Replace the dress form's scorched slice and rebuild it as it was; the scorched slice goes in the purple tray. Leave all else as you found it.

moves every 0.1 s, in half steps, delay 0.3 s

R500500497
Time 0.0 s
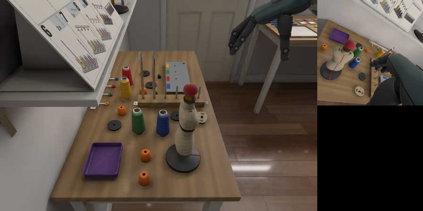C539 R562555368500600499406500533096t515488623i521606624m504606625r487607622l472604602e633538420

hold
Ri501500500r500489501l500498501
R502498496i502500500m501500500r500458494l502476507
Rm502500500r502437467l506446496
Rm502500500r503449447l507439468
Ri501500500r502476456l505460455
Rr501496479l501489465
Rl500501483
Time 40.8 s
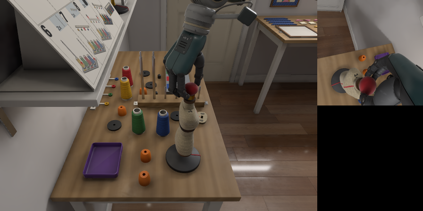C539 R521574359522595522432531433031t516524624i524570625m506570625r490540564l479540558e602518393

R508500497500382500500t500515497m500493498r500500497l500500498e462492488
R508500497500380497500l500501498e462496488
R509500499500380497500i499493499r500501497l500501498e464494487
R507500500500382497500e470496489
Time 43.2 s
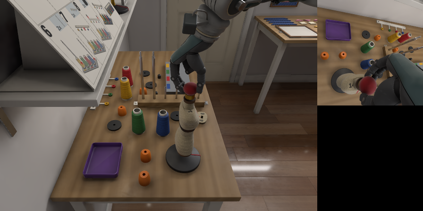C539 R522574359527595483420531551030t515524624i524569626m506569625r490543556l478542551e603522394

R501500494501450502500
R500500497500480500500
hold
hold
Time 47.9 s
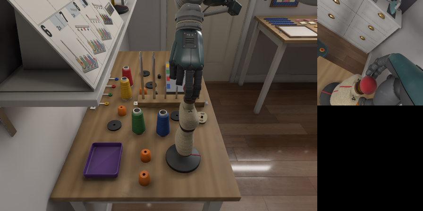C539 R521574359500600503492503400045t515517624i524577626m506577625r490540566l479539560e601521393

hold
Rt500503500i500497500m500498500
Rt500505500i500495500m500495500
R502498496t500505500i500495500
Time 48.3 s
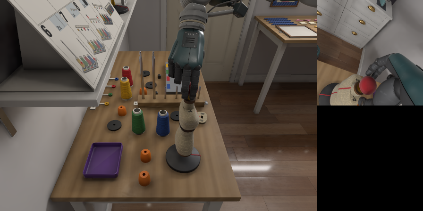C539 R521574359500600502477502403045t515517624i524577626m506577625r490540566l479539560e603522394

Rt500505500i500495500m500495500
Rt500504500i500495500m500495500
Rt500504500i500499500
Rt500501500i500498500m500499500
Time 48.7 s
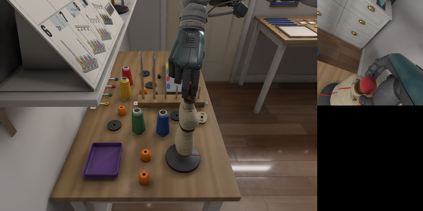C539 R521574359500600501477501403037t515521624i524573626m506573625r490540566l479539560e603522394

Rt500506499i500496499m500498499r500500498l500500498
Rt501509498i499494499m500497499r500500497
Rl501500497
Rt501509498i499493498m500494498r500500497
Rr500500497l501501497
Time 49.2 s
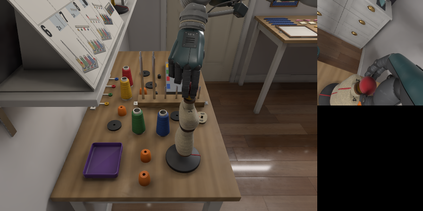C539 R521574359500600501477501403032t515523625i524571626m506571625r490540566l479539560e603522394

hold
Ri499493499r500500497l500500498
Rm500495499l500500498
Rr500501497l500500498
hold
R503500498l500501498
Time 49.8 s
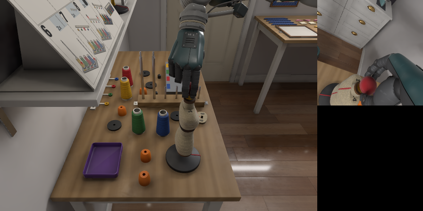C539 R521574359500600501477501403031t515524624i524570625m506570625r490540560l479540555e603522394

hold
Rr499501499
hold
Rr500501499l500501499
hold
R502500499501496502500
R500500497500480500500r500501499
R499500496502460499500
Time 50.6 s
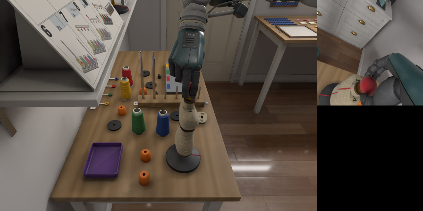C539 R521574359500600501477501403030t515524624i524570626m507570625r490542557l478541551e604522394

R499500496502442499500
R500500497502430499500
R500500497500426500500e435480477
R500500497500426500500
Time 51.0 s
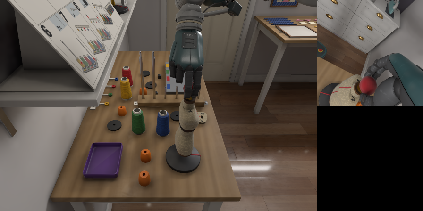C539 R521574359500600502496502400030t516524624i524570626m507569625r490542556l478542551e600521393

R500500497502426499500
R500500497502424499500
R500498497502424499500
R500498497502426499500t498509499
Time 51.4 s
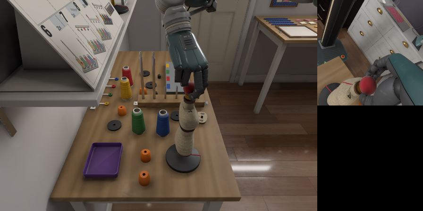C539 R521574358499600501545501411030t516524624i524570626m507569625r490543556l478542551e588517389

R500498497502426499500
R502498496500426500500
R501500494500424500500e475488481
R501498494501426502500
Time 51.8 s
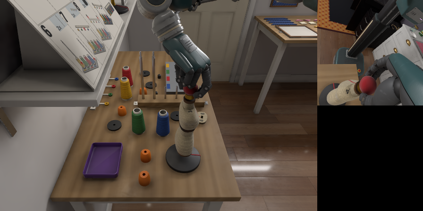C539 R521574358499600501584502446030t516524624i524570626m507569625r490543556l478542551e577516384

R501498494503434500500
R500498497502448499500
R500498497500470500500
R499498496501488502500t501508498
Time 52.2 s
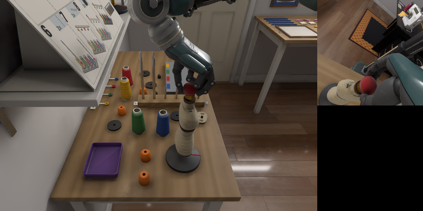C539 R521574358498600500600502495030t515524625i524570626m507570625r490543556l478542551e572514380

hold
Rt502507498i500495499
R500498497t501508498i499494499
R500498497498498501500t501509498
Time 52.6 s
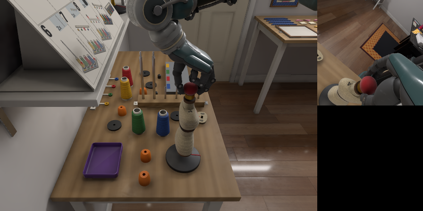C539 R521574358499600500599501514030t514524625i524570626m507570625r490543556l478542551e571514379

R502498499498480501500
R503498500501460502500e504490499
R503498498501442502500e503474493
R503498498501432502500e508468494
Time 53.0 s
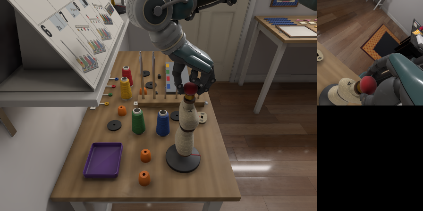C539 R521574358499600499599501516030t515525624i524570626m507570625r490543556l478542551e571514379

R503496498500426500500
R503498498500426500500
R500498497500426500500
R502498496500426500500e526494513
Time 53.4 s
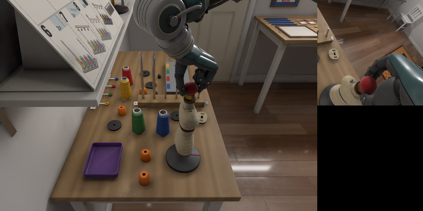C539 R521574358498600499584502555030t515524624i524570626m507569625r490543556l478542551e571509378

R502498496500426500500
R502498496500426500500
R502498496502426499500
R502498496502426499500
